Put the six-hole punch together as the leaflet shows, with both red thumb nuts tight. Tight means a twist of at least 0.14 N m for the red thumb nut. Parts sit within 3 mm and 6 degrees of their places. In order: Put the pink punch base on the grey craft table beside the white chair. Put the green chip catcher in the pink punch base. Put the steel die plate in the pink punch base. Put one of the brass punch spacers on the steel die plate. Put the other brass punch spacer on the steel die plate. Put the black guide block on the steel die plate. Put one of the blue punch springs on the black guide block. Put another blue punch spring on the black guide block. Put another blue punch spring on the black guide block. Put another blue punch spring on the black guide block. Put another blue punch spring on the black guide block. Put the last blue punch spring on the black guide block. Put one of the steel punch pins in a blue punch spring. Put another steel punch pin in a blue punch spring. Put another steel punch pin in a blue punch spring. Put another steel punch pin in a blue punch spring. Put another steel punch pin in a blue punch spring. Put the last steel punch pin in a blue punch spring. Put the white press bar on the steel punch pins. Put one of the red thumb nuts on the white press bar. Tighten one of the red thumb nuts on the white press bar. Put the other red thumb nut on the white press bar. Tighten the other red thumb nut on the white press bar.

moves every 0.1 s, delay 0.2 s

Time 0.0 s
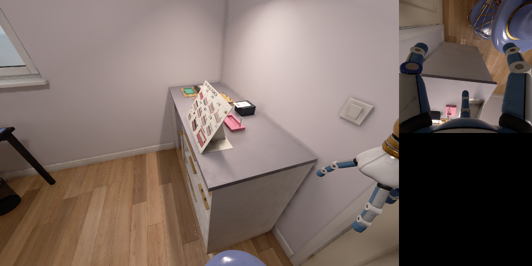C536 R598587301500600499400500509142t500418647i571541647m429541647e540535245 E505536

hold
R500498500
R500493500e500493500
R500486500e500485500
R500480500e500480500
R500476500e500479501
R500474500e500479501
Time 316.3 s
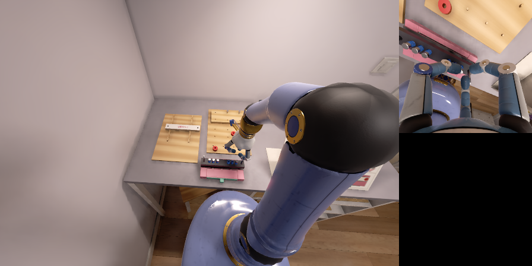C552 R545648344498600503600502492018t500483632i514508633m485508632e537533281 E505552

R501507560
R501506559502500500500
R500507559
R501507559
R501507560
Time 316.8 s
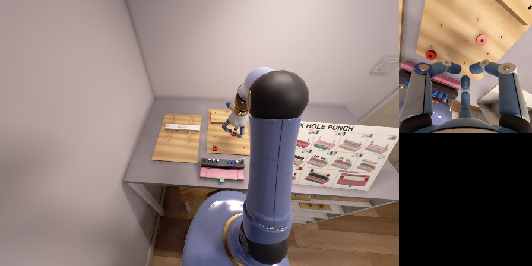C552 R546652376499600503600502492018t500483632i514508633m485508632e533546307 E505552

R501507560502499499500
R500507558
R500506554
R501505550
R501505542
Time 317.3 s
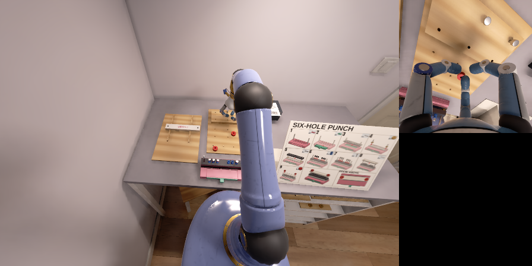C552 R546655407500600503600500493018t500483632i514508633m485508632e535568328 E505552

R500504533502500500500
R500503524
R500502515
R501501507
hold
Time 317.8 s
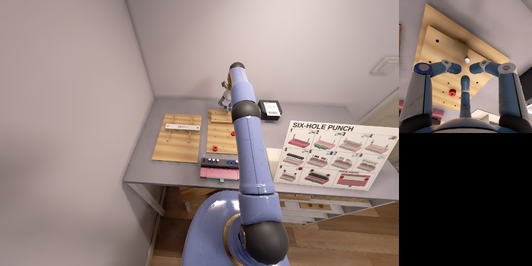C552 R547657422500600504600500492018t500483632i514508633m485508632e539591339 E505552

hold
R500510500
R500519501
R499521501
R500517500
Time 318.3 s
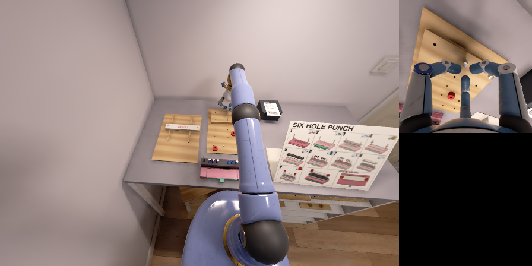C552 R547661423500600505600500492018t500483632i514508633m485508632e539593340 E505552

R500510499
hold
hold
hold
Rt500505501i496497500m504498501
hold
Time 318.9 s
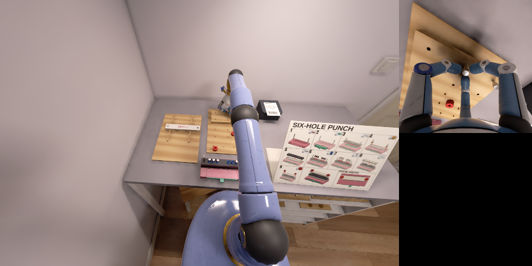C552 R547666423500600505600500492017t500483632i514508633m485508632e539594340 E505552

Rt500505500i495497500m504498500
Ri499500500m505497500
Rt500501499i498499499m502499499
Rt500503497i495497496m504498496
R500496500t500504497i493496495m505497495
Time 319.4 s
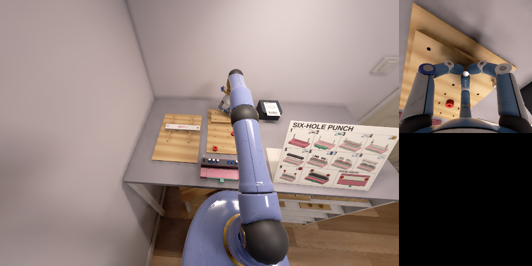C552 R547666423500600505600500492009t500488633i512507634m489506634e539594340 E505552

R500489500i494497496
R500484498t500503498
R500483495m505498497
R499485492
R499486488
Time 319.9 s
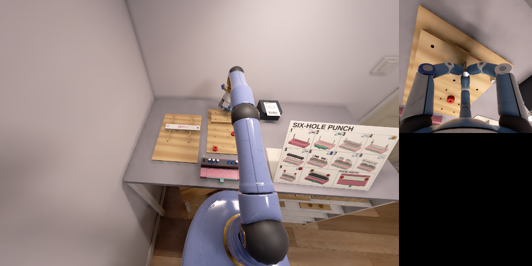C552 R547660422500600505600501492008t500488632i511506633m489506632e539590339 E505552

R499488477
R498490460
R497492446
R497493439t500504498i494496496m506497497
R497495439i493496495m506496496
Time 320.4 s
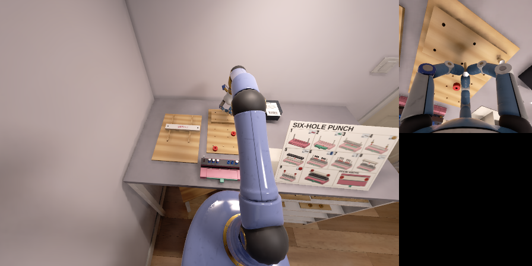C552 R545655406500600506600501493008t500488632i511506633m489506632e534565327 E505552

R497495438498501499500
R496495438
R496495439498500500500t500505497m507497496
R497496439
R497496439
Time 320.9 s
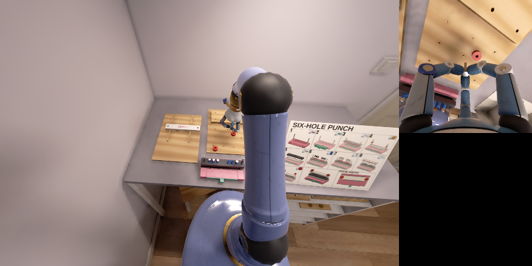C552 R543652373500600505600500492008t500488632i511506632m489506632e532543304 E505552

R496495440
R496495444
R497496450
R498497458498500500500
R498498468
